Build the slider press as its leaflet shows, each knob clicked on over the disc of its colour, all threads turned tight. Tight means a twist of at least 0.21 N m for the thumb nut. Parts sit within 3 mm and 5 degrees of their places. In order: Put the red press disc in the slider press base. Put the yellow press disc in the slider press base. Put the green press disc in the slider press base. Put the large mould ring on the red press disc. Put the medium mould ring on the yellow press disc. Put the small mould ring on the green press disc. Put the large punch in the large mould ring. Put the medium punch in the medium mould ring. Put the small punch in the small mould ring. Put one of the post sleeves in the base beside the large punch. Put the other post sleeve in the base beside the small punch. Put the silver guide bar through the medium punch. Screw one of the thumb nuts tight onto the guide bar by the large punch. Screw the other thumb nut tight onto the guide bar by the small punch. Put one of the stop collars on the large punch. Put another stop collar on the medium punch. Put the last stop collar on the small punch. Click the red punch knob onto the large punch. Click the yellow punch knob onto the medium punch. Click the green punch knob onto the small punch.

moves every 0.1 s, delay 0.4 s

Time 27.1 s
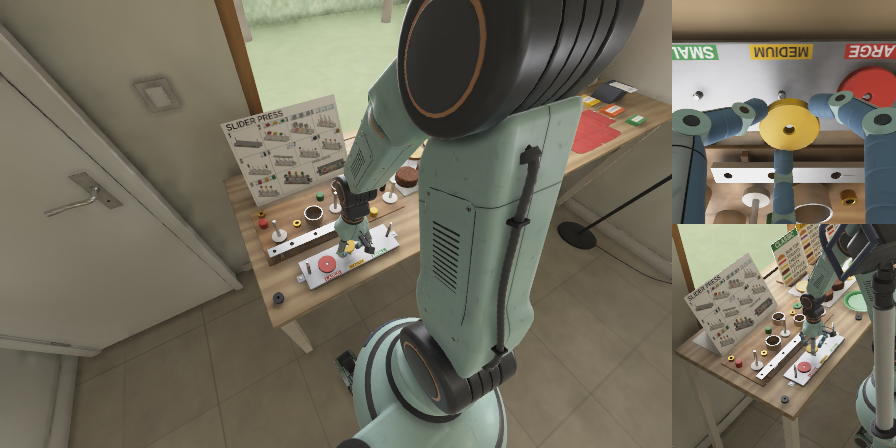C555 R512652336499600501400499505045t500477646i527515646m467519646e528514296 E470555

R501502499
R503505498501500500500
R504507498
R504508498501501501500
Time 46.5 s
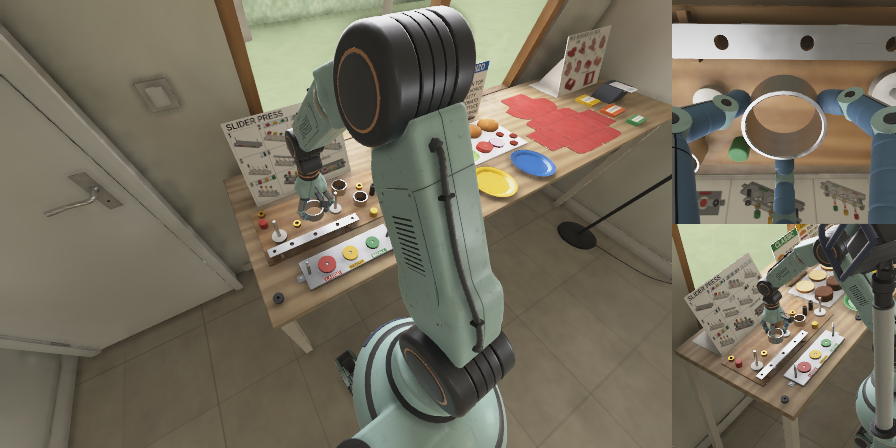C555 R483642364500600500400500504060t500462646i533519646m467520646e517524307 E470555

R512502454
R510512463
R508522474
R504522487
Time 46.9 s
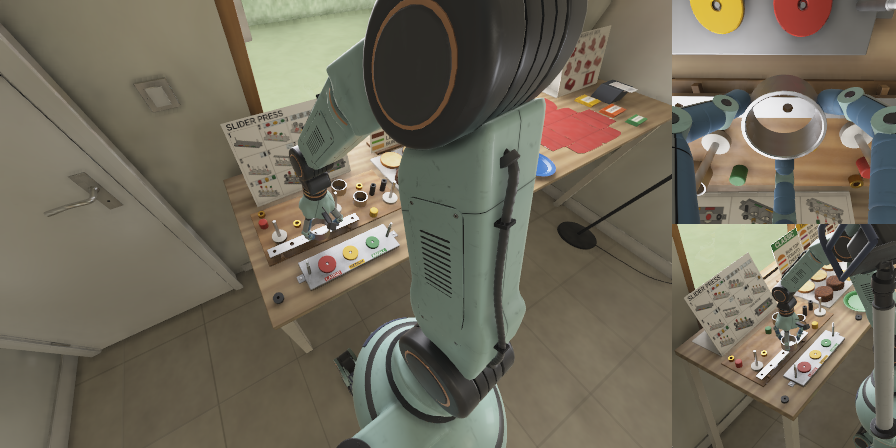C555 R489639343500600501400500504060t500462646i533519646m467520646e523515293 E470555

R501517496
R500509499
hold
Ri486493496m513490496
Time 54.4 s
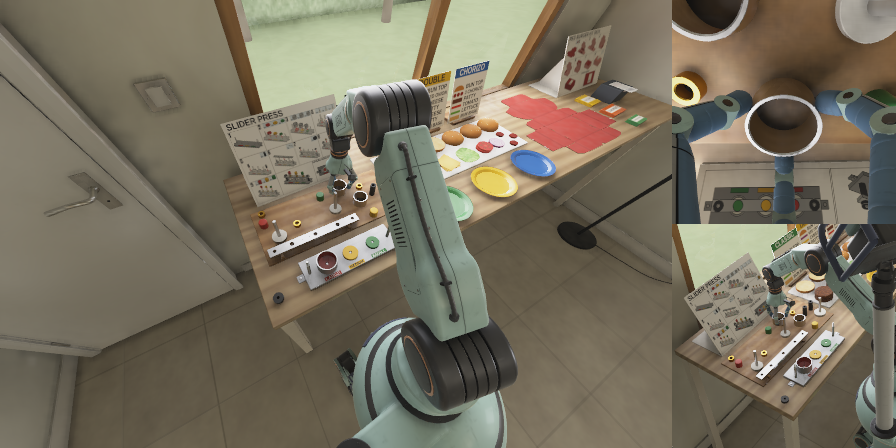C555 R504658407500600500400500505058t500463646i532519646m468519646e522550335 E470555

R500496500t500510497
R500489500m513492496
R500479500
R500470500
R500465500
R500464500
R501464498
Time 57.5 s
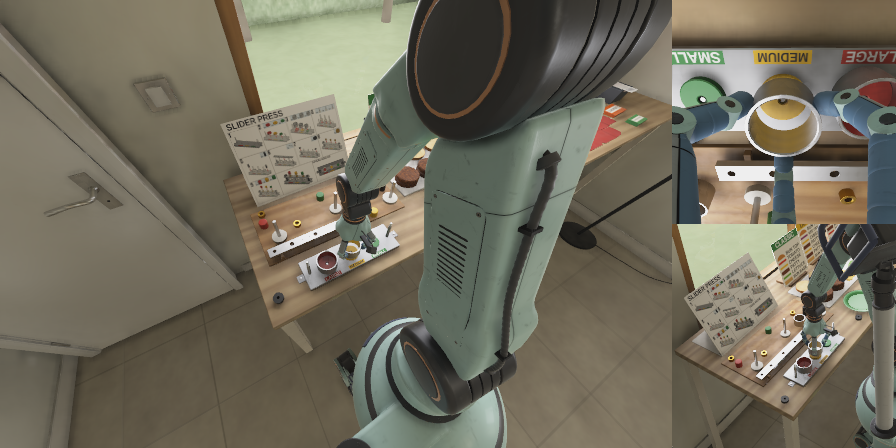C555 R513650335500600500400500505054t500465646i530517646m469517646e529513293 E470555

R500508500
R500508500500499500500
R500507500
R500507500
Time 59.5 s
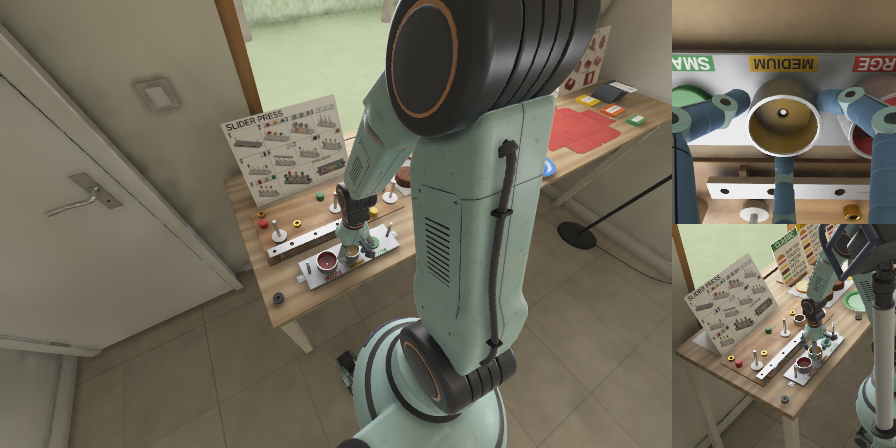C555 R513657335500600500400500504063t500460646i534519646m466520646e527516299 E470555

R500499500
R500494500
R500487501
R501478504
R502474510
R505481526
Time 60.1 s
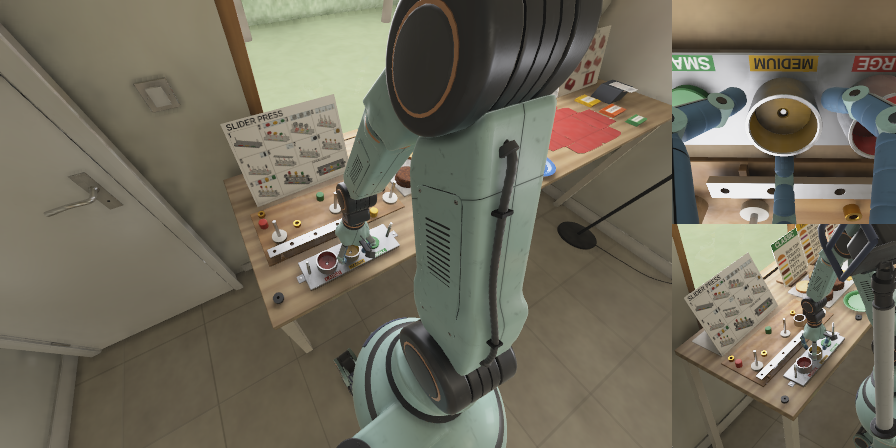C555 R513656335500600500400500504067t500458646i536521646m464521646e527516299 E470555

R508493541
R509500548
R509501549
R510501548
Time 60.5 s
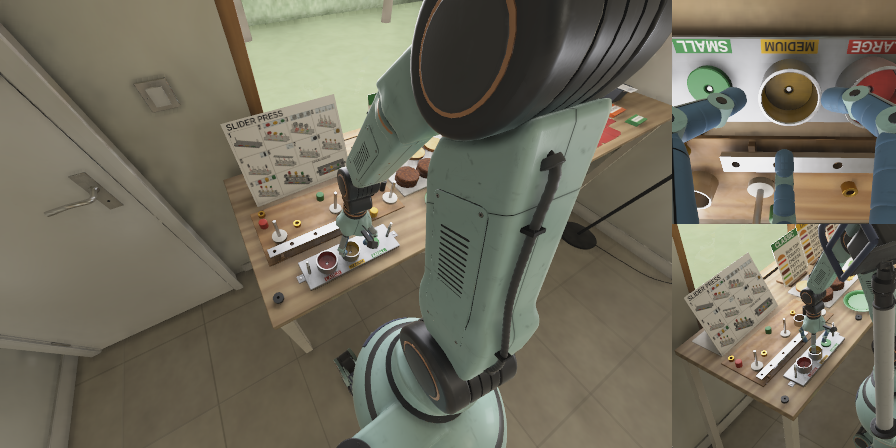C555 R513648337500600500400500504067t500458646i536521646m464521646e530513293 E470555

R510501547
R509501548
R509501548
R509501545
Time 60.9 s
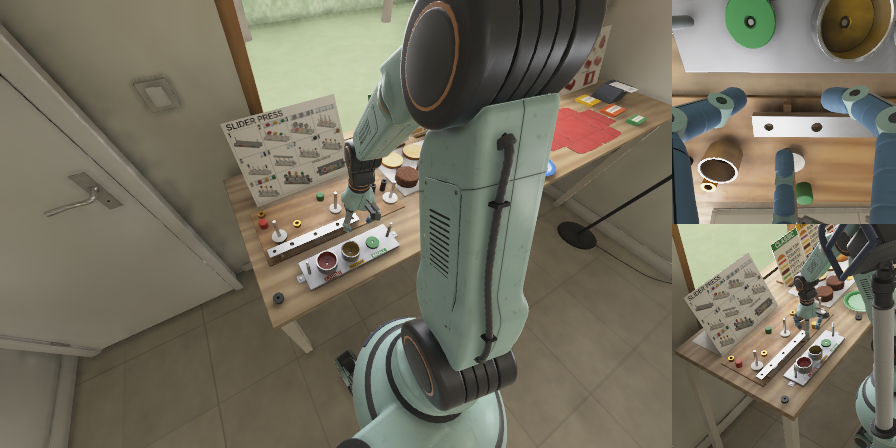C555 R517646357500600500400500504067t500458646i536521646m464521646e530517302 E470555

R508501540
R506501530
R503501518
R502500508
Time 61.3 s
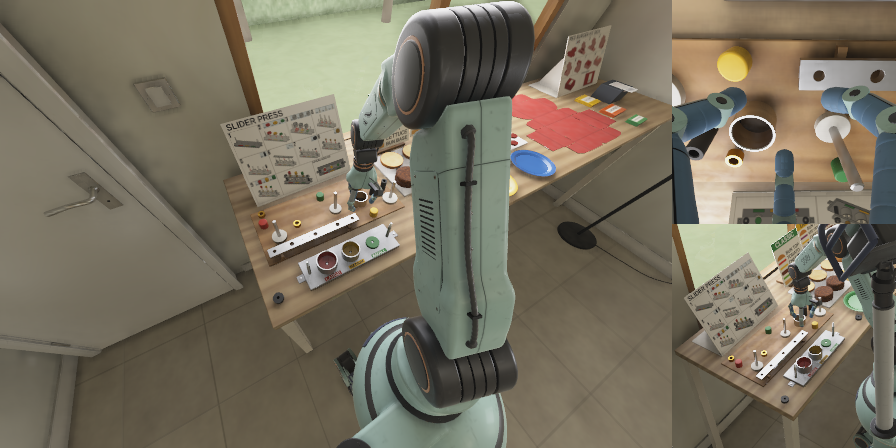C555 R521646380500600499400500504067t500458646i536521646m464521646e531525315 E470555

hold
hold
hold
R499505500
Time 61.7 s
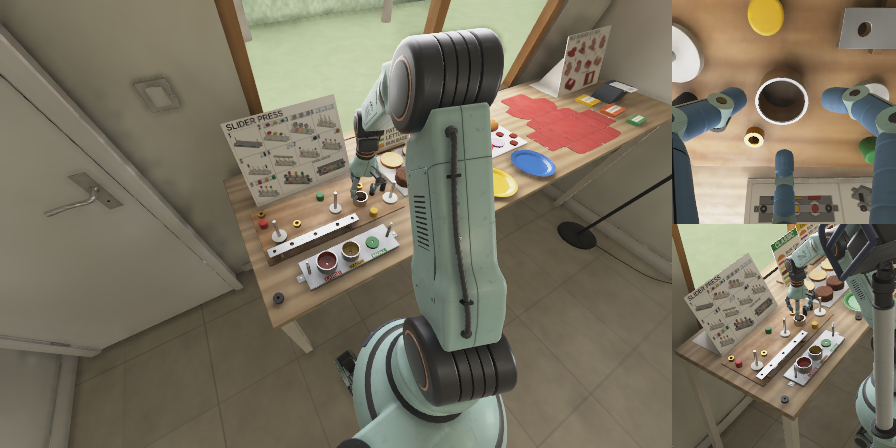C555 R524647391500600500400500504067t500458646i536521646m464521646e532532323 E470555

R500512500
R500520499
R500524499
R500520500
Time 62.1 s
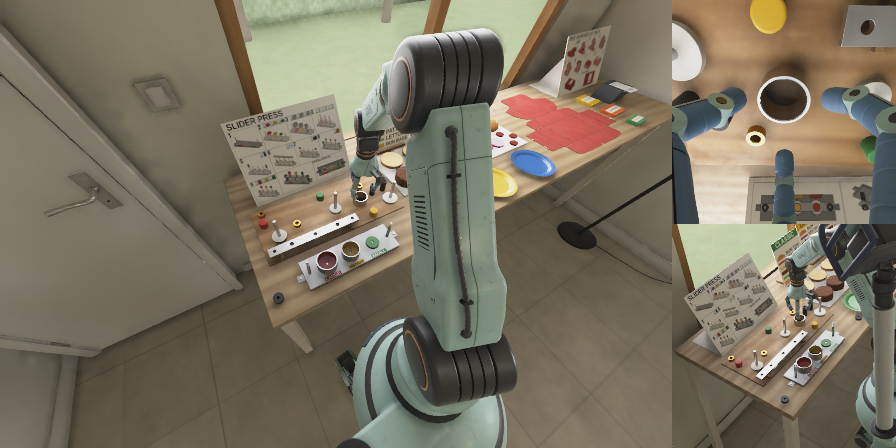C555 R524647392500600500400500504067t500458646i536521646m464521646e532532323 E470555

R500513500
R500506500
hold
hold
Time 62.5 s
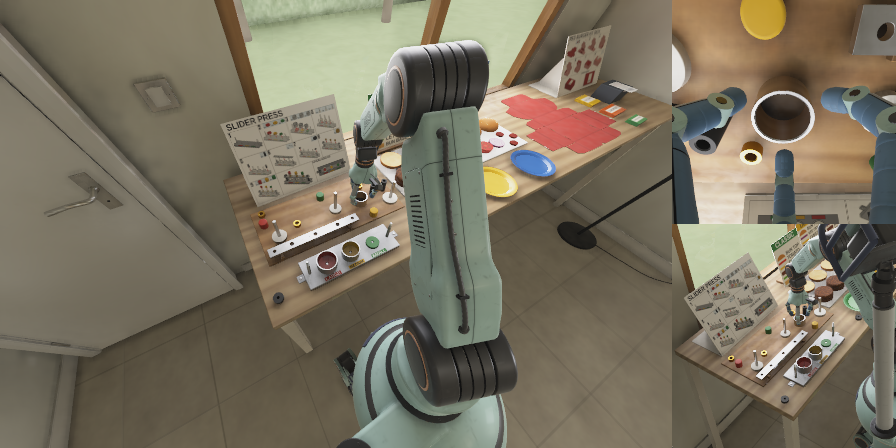C555 R524655392500600500400500504067t500458646i536521646m464521646e532536326 E470555

Rt500504500i496498500m504497500
hold
Rt500504500i496498500m504497500
Rt500504500i496498500m504498500
Rt500504500i496498500m504498500
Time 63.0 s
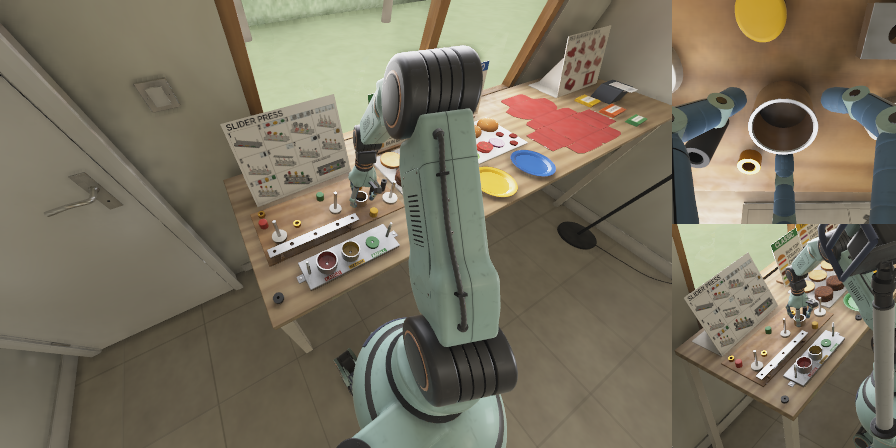C555 R524658392500600500400500504067t500458646i536521646m464521646e531537328 E470555

Rt500504500i496498500m504498500
Rt500504500i496498500m504498500
Rt500501500i497498500m504498500
Rt500501500i498498500m502498500
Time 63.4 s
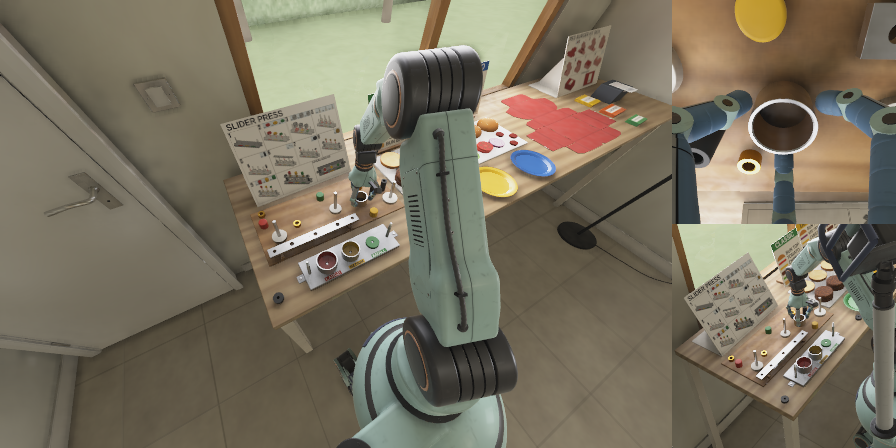C555 R524658392500600500400500504056t500464646i531518646m469518646e531537328 E470555

Rt500506499i493495498m507495498
Rt500510497i488493495m512493495
Rt500511497i486492495m514492495
R500499500i487493495
R500493500
R500486498
R501476493
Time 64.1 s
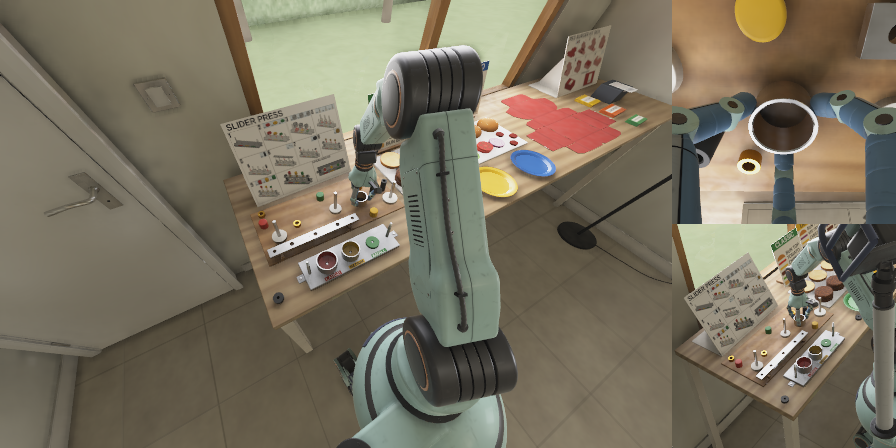C555 R524658392500600500400500504048t500467646i528516646m472516646e531537328 E470555

R503469485
R505470473
R506477462
R507483455
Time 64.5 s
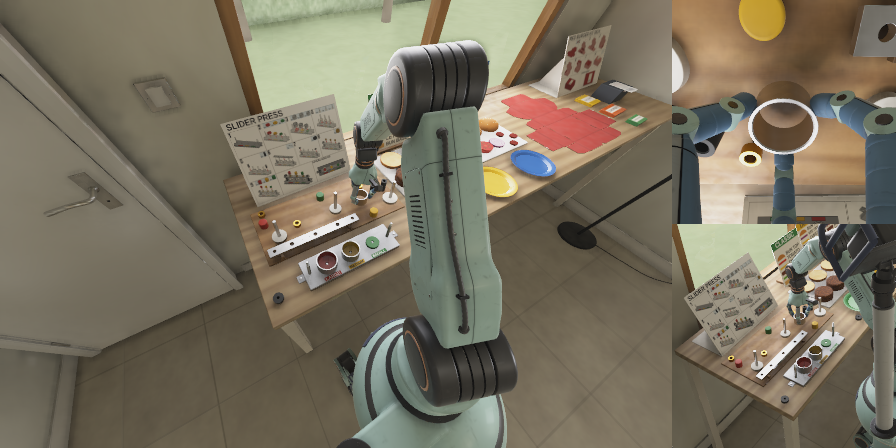C555 R524655391500600500400500504048t500467646i527516646m473516646e532536326 E470555

R508487452
R508488451
R508489451
R507496452
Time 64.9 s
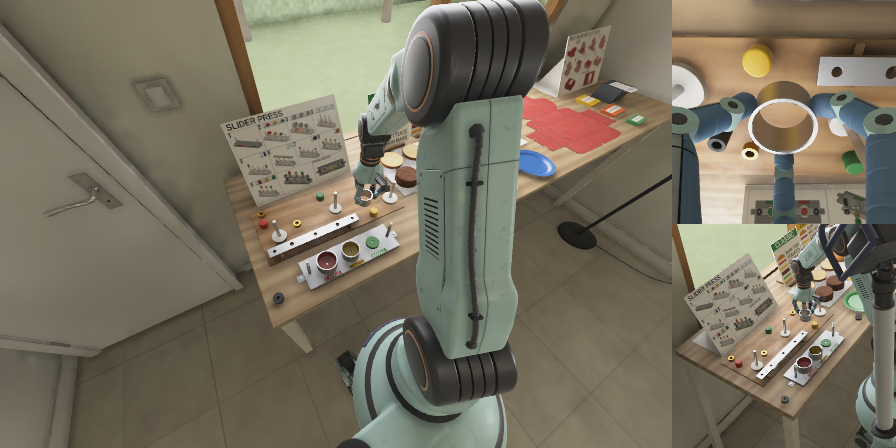C555 R526642378500600501400500504048t500467646i527516646m473516646e533525314 E470555

R506505458
R505517470
R503526484
R501525494
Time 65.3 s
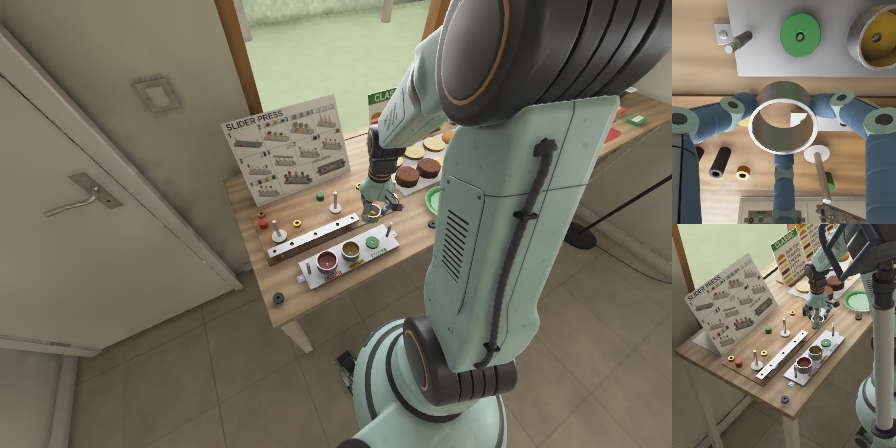C555 R529638359500600501400500504048t500467646i527516646m473516646e536514297 E470555

R500518498
R500509499
R500502500
hold
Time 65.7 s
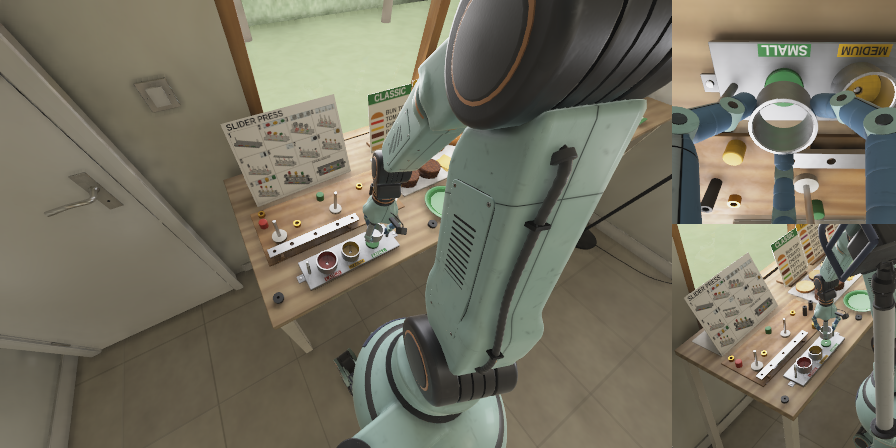C555 R531645345500600501400500504048t500467646i527516646m473516646e536512294 E470555

hold
R500503500
R500507500
R500509501
R500508501
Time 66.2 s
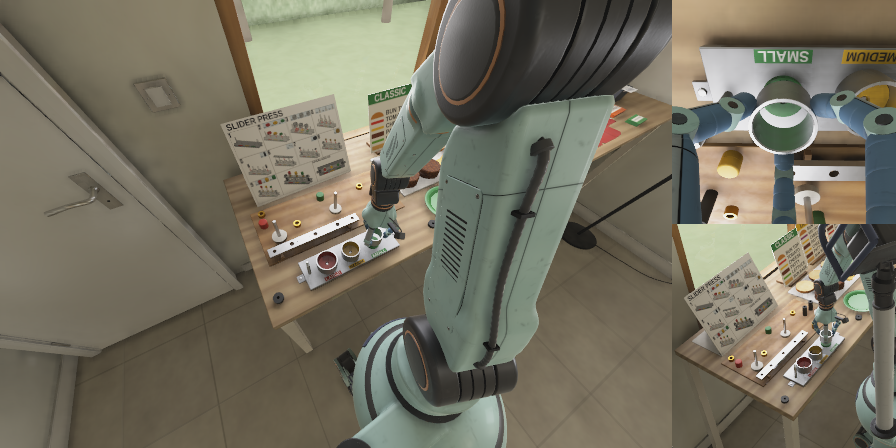C555 R531650345500600500400500504048t500467646i527516646m473516646e535514298 E470555

R500507500
R500507500
R500506500
R500506500
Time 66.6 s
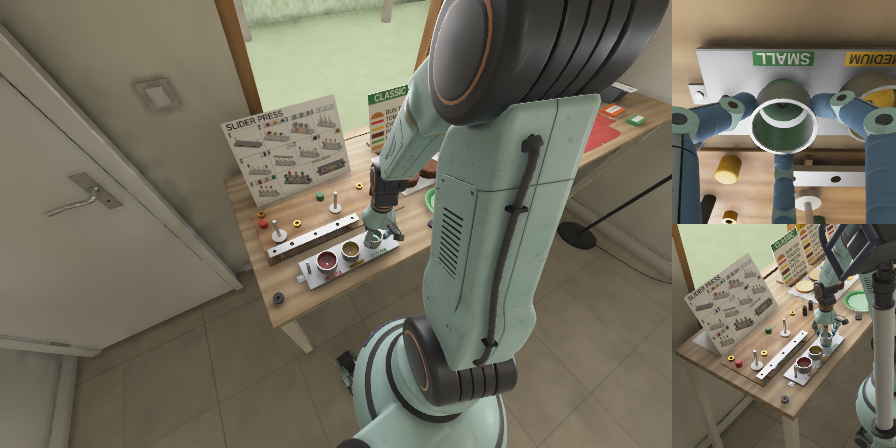C555 R531652345500600500400500504048t500467646i527516646m473516646e535516300 E470555

hold
hold
R500500500
Rt500511496i488493496m512492495
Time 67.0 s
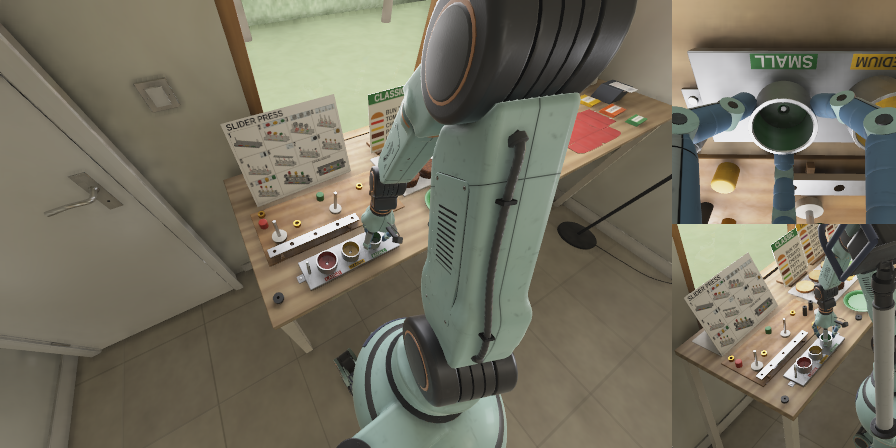C555 R531655345500600500400500504048t500467646i527516646m473516646e535517303 E470555

Rt500508498i491494497m509494497
Rt500503499i497498499m503498499
Rt500499500i501500500m499501500
Rt500497500i503501500m497502500
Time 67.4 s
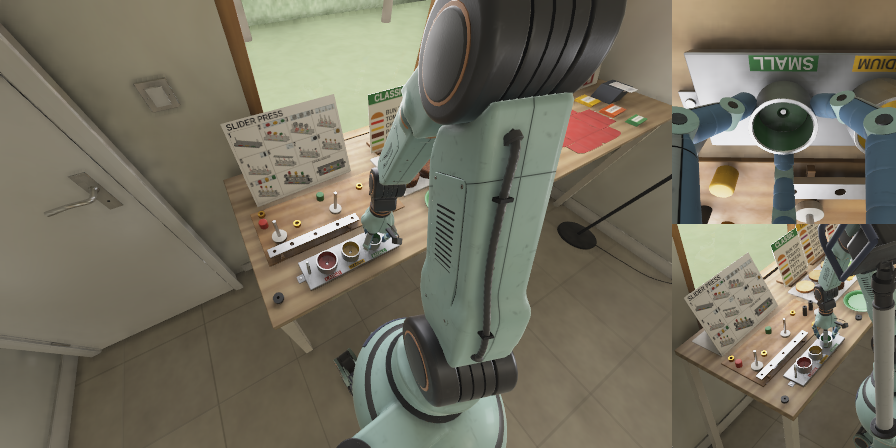C555 R531657345500600500400500504048t500467646i527516646m473516646e534518304 E470555

Rt500495500i504502500m496502500
hold
Rt500498500m497502500
Ri502501500m498501500
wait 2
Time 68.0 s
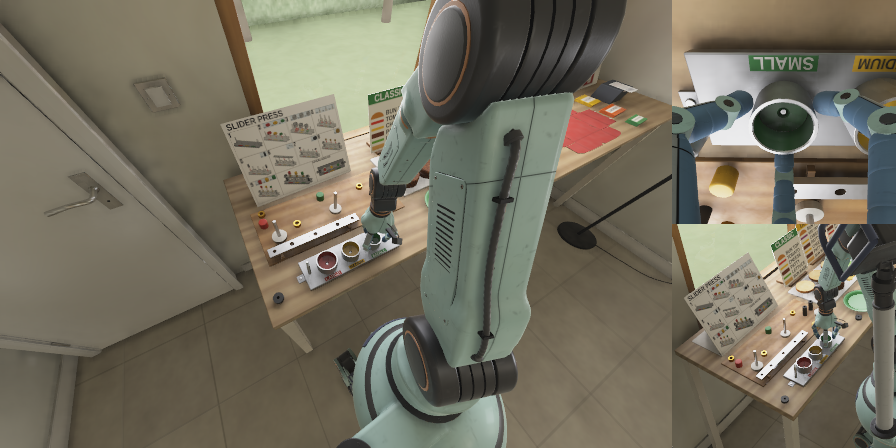C555 R531657345500600500400500504056t500463646i531518646m469518646e534518304 E470555

R500499500
R500492500
R500484500
R500475500
R501467502
R504464508500499500500
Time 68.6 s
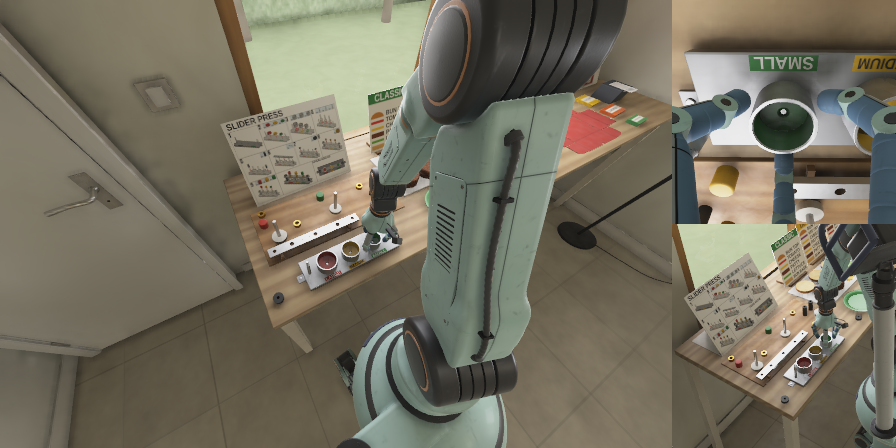C555 R531656345500600500400500504060t500462646i533519646m467519647e535518304 E470555

R507466517500496500500
R513476530499493500500
R518486543499490500500
R521495550500489500500
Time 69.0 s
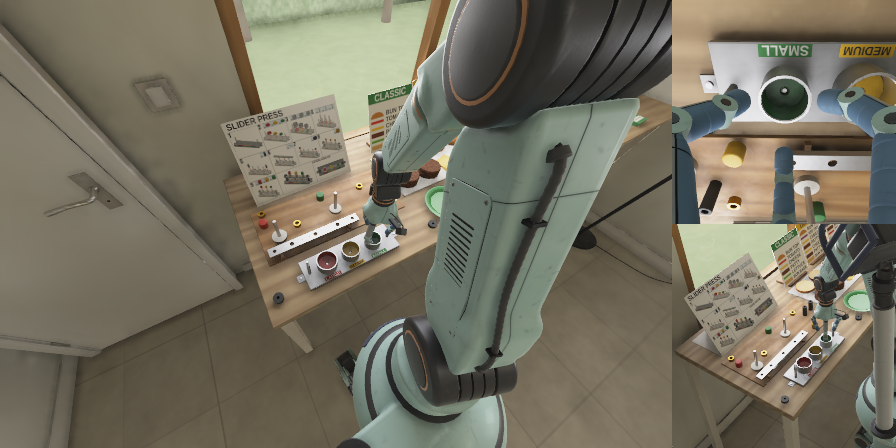C555 R532644346500600501400500504061t500462646i533519646m467519647e536513295 E470555

R522498551500488500500
R522500550500488500500
R521500550501488500500
R521500549501489500500
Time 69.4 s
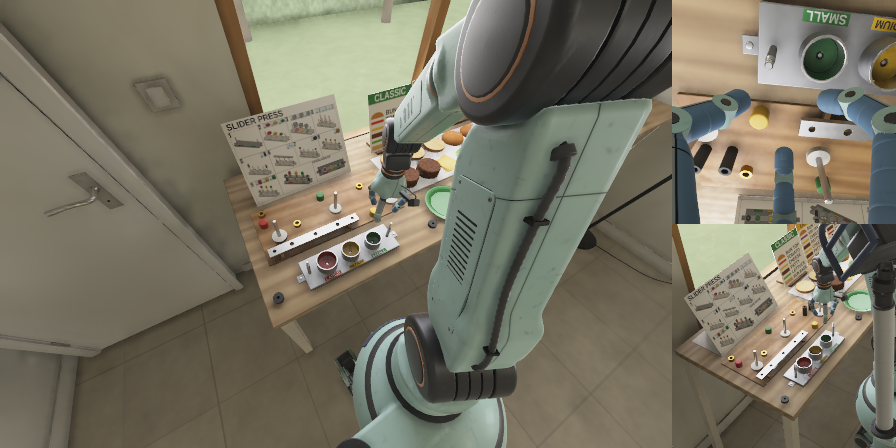C555 R537634358500600500400500494061t500462646i533519646m467519647e538513295 E470555

R519500545501490500500
R514500533501492499500
R509500521501495499500
R504500509
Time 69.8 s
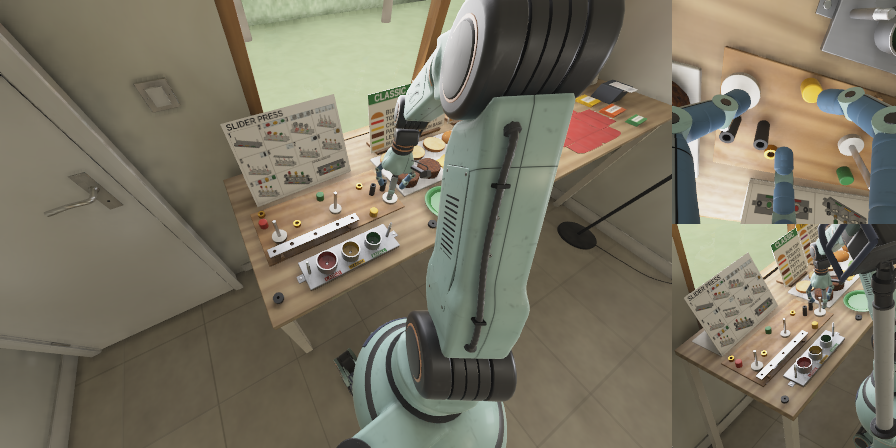C555 R548634383499600499404499473061t500462646i533519646m467519647e542521310 E470555

hold
hold
R500501500500499500500t500506500i495497500m505497500
R500503500t500512500i490494500m510494500
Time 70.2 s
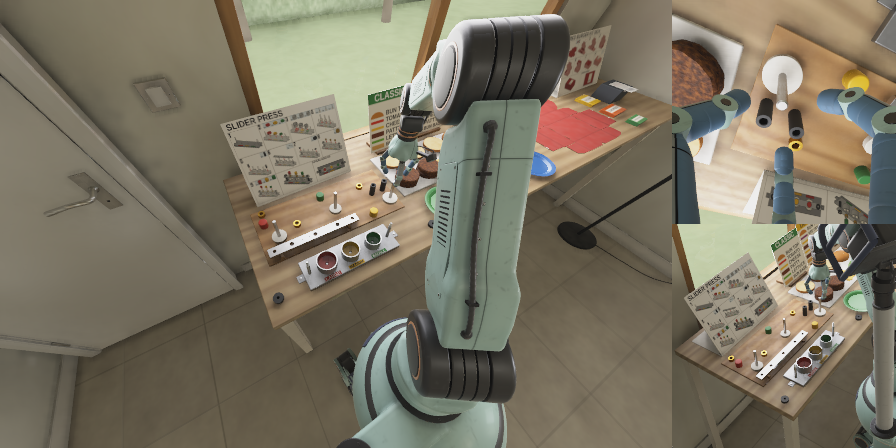C555 R553633396500600500407500464061t500462646i533519646m467519647e545529320 E470555

R500504499t500512500i490494500m510494500
R500504499t500512500i490494500m510494500
R500506499t500501500i499499500m502499500
R500510499t500505499i494497498m507496498
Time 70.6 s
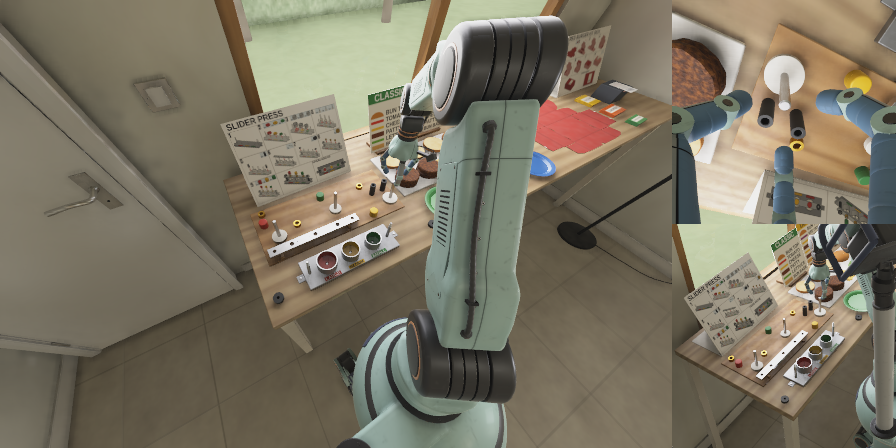C555 R553634396500600500407500463055t500465646i531518646m469518647e545529321 E470555

R499518499t500504500i496498500m504498500
R499525500t500504500
R500529500i498499501
R500528500t500504499i496498498m505497498
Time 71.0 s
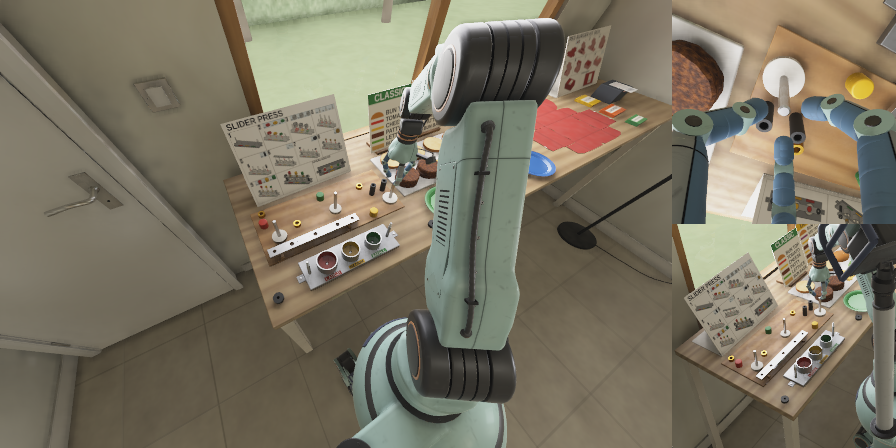C555 R553636396500600500407500463034t500476646i522512646m478513647e545530322 E470555

R500521499t500499500i500501500m501500500
R500513499t500499500i500500501
R500506500
hold
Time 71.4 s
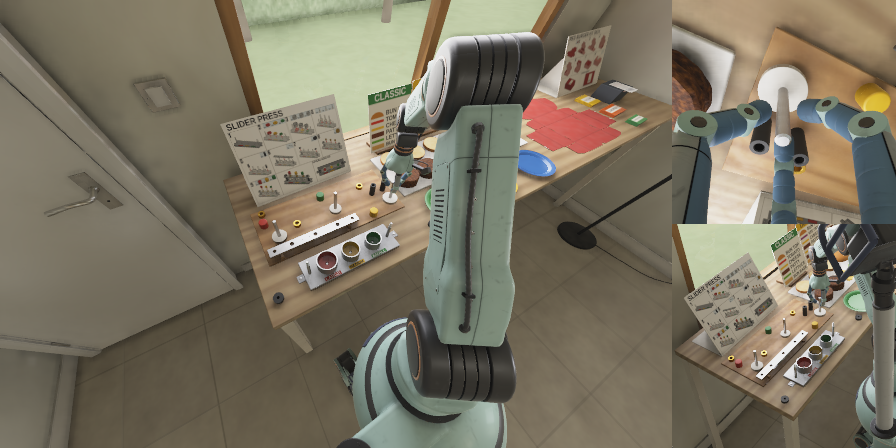C555 R553648395500600500407500463025t500480646i518510646m482510647e545533325 E470555

hold
hold
Rt500504500i495497499m504497500
hold
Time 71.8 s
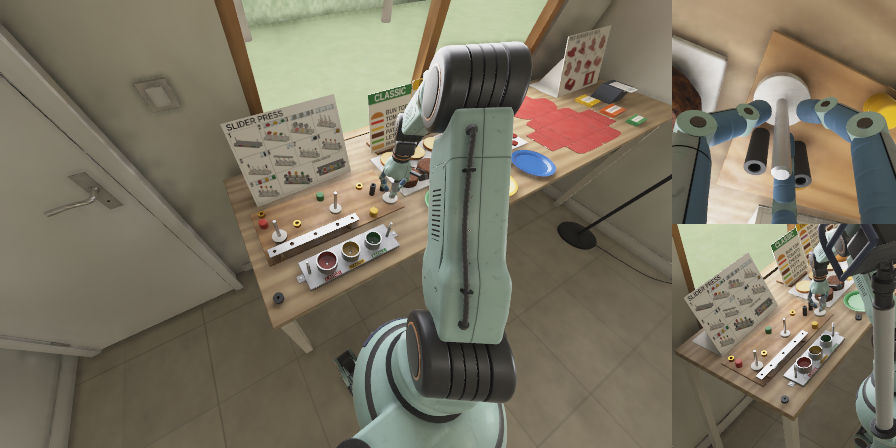C555 R553653395500600500407500463024t500480646i517510647m483510646e545536328 E470555

Rt500504501i495497500m504497500
Rt500504500i496498500m504497500
Rt500505500i496498500m504498500
Rt500505500i496497500m505498500
Rt500500499i496497500m503499500
Rt500504497i494497496m506496496
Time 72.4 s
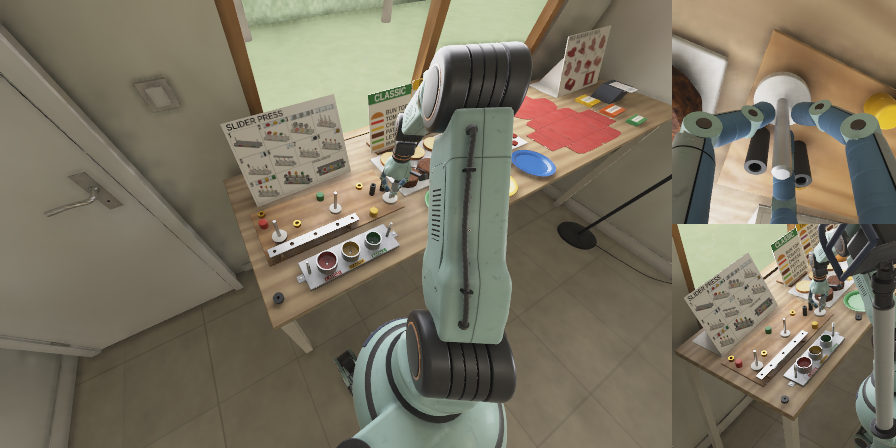C555 R553653395500600500407500463016t500483646i513508646m486508647e545536328 E470555

Rt500509495i488493492m512493492
Rt500514493i484491489m516490489
Ri485492490m515491490
Rt500512494
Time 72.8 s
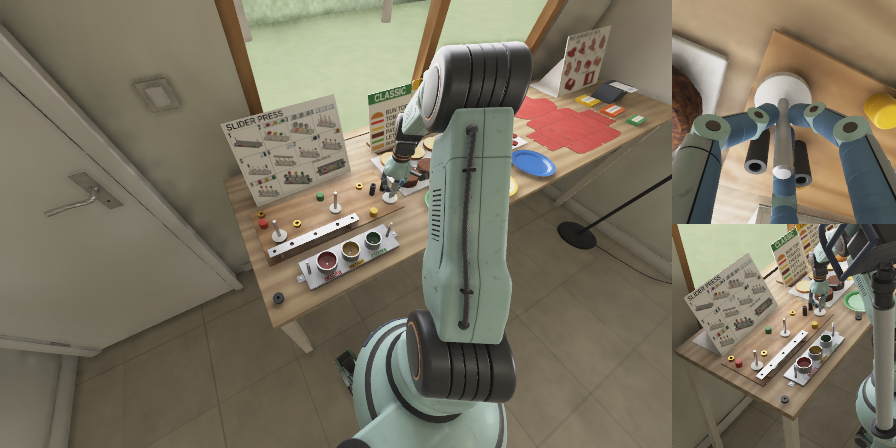C555 R553652395500600500407500463009t500487647i510506647m489507647e545536328 E470555

R500496500
R500489500
R496480495500501500500
R490471488500502500500
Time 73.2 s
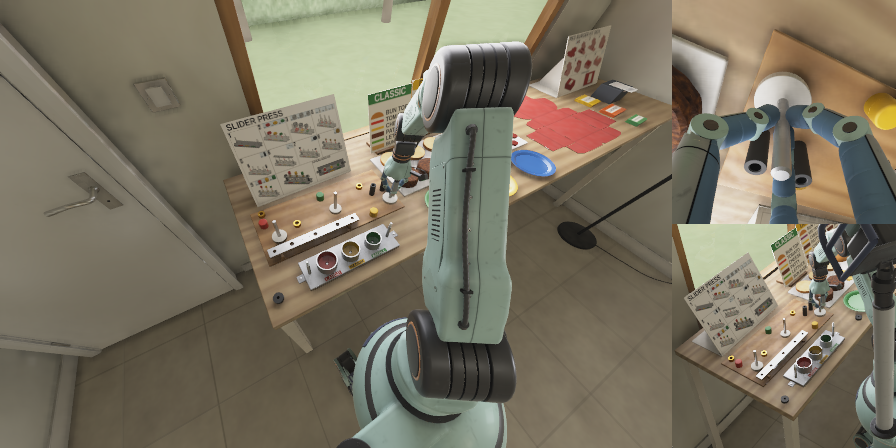C555 R553653395500600500407500463006t500488646i509505646m491505646e545536328 E470555

R482473478500504500500
R473483468500506500500
R467492461500507500500
R465496459499507500500
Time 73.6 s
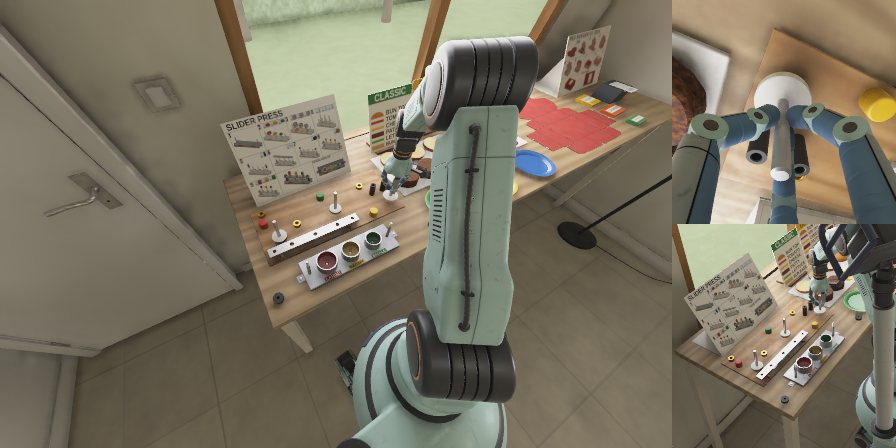C555 R552648395500600500407500464006t500488646i509505646m491505646e545534325 E470555

R465498459499507500500
R464499459500507500500
R465499459500507501500
R465498458499507501500
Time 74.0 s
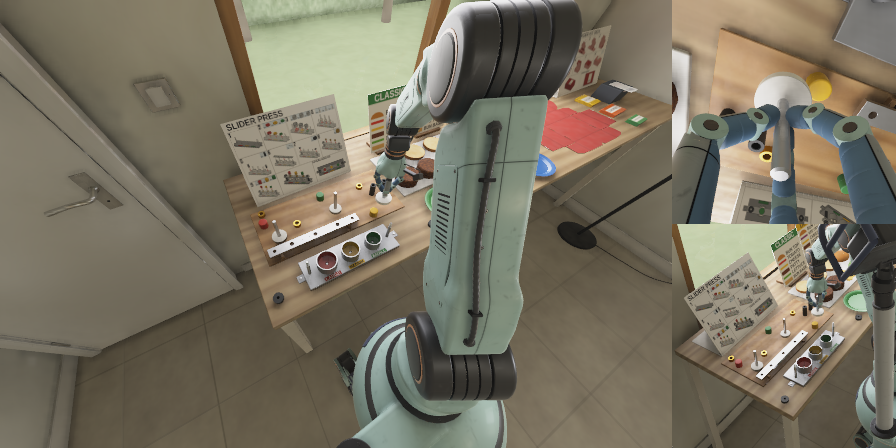C555 R542640382500600501404500471006t500488646i509505646m491505646e540523314 E470555

R465498459499507500500
R465499459499507500500
R465499459499507501500
R465499459500507501500
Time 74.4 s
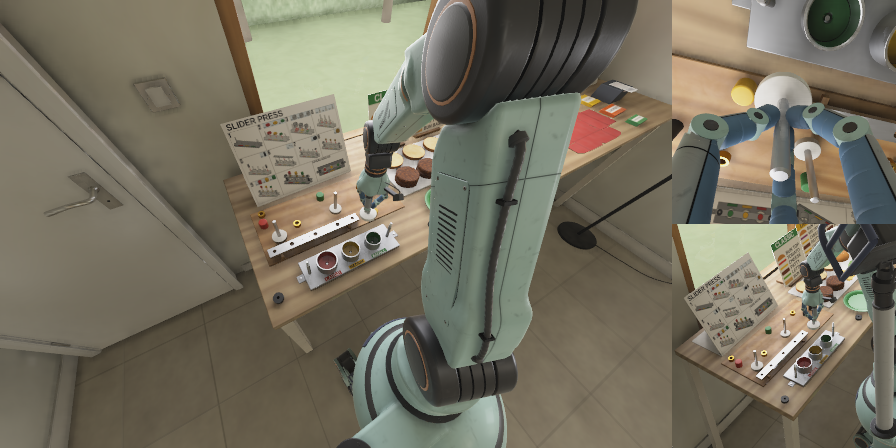C555 R526639363500600501402500482006t500488646i509505646m491505646e534516301 E470555

R466499460499506501500
R467498462499506501500
R472498469499506500500
R481499478499504500500i486491491m514490490
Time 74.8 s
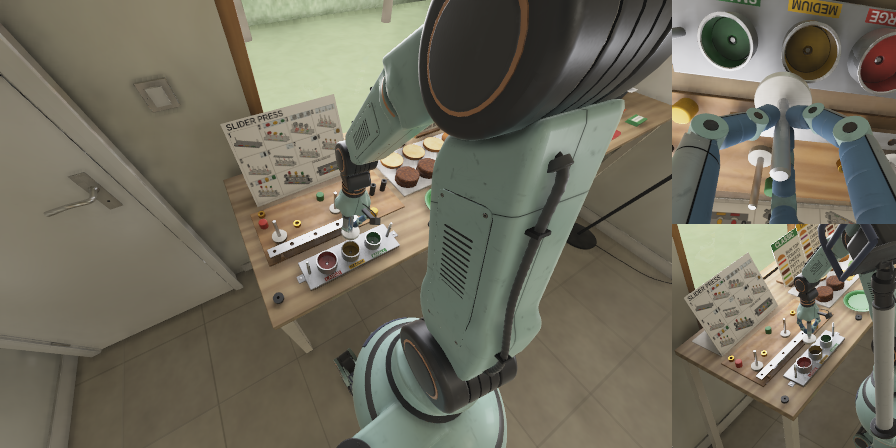C555 R512639347501600500400501492006t500488646i509505646m491505646e531512290 E470555

R489500488
R496500496
R499500500500500501500
hold
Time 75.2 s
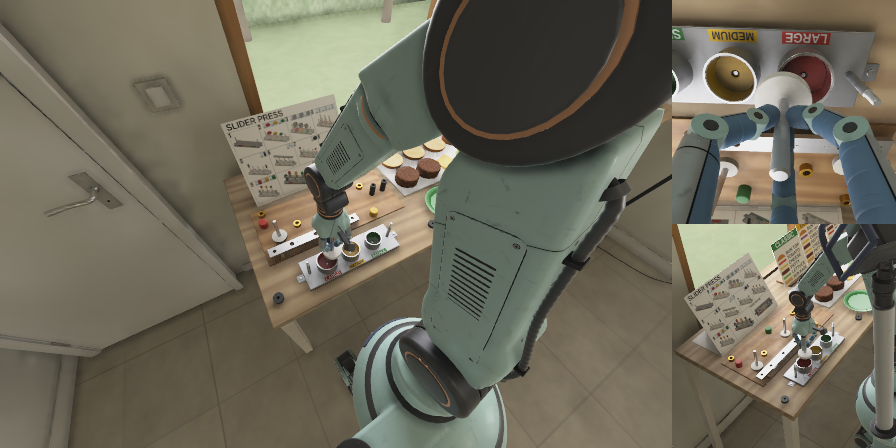C555 R497638329501600501400501503006t500488646i509505646m491505646e529510283 E470555

hold
R500503500
R499507499500500499500
R499509499
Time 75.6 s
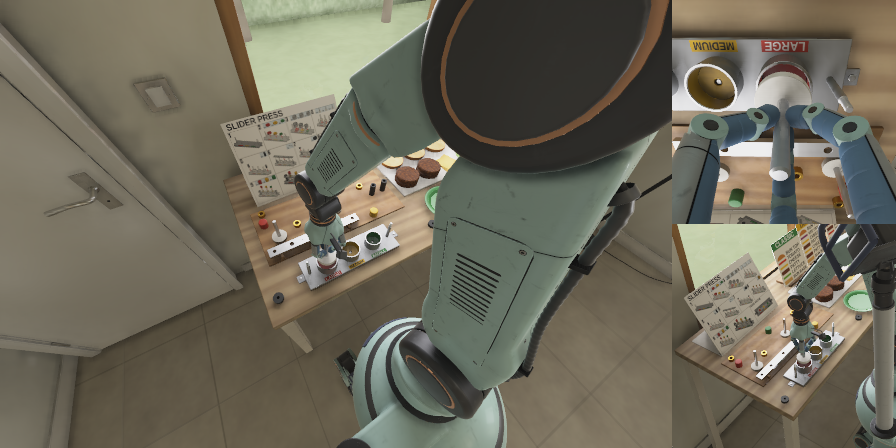C555 R494639325500600500400500504006t500488646i509505646m491505646e529510282 E470555

R499509499500500499500
R499508499
R500507500
R500510500
